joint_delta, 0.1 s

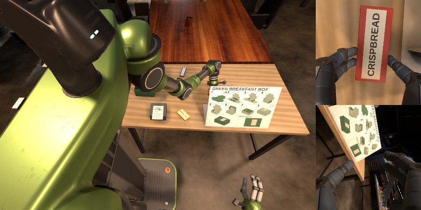R joints 4 10 82 49 -92 -76, 561 -29 988, 20 98 -3, 17 -1 98, 56, tips 0 -37 146, 12 36 147, -12 36 146. L joints 49 31 56 26 -107 31, 501 610 869, 24 13 -96, -14 -98 -17, 51, tips 0 41 145, 12 -26 147, -12 -28 146. Torso joints 707. Base. Camera 193 -172 1817, -10 56 -82, 99 8 -7

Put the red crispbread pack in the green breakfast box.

R499501499499501500501t500500500i500500500m500500500 L496490531497500511485t500489499i500515496m500504499 B500500500
